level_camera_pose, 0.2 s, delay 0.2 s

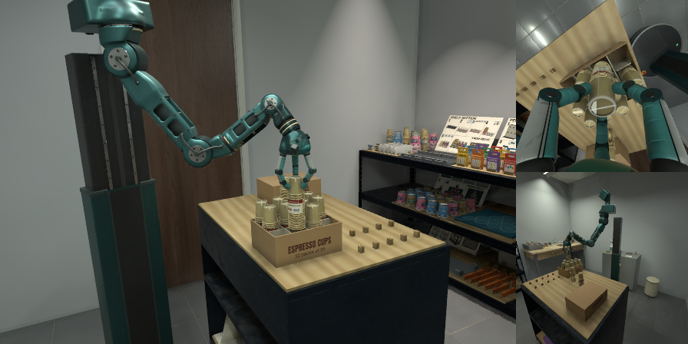R 100 280 1075, 0 100 0, -81 0 58, 37, tips 0 -26 152, 23 13 152, -24 14 152. Base. Camera 534, -1 22 98, 100 5 0
R525570519500600500419500558037t500500500i500500500m500500500 B500500500

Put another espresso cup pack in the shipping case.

R525572518500600500419500558022t500512495i484491493m516491493
